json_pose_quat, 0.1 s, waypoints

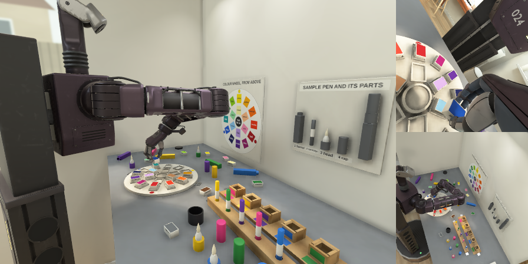R 307 -12 79, 4 18 -98, -98 19 0, 19, tips 12 21 104, 20 53 106, 5 54 105, -8 35 47, -18 35 43. Base. Camera -186 -688 349, 74 64 -19, 65 -76 -1
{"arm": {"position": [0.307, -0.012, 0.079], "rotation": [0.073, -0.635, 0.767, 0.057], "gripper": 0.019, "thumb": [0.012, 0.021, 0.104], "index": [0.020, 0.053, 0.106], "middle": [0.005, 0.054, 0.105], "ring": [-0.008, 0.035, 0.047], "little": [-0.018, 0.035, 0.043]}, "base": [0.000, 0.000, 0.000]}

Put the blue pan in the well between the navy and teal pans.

{"arm": {"position": [0.291, 0.033, 0.062], "rotation": [0.067, -0.717, 0.691, 0.069], "gripper": 0.005, "thumb": [0.014, 0.037, 0.100], "index": [0.019, 0.043, 0.103], "middle": [0.005, 0.047, 0.103], "ring": [-0.009, 0.035, 0.048]}}
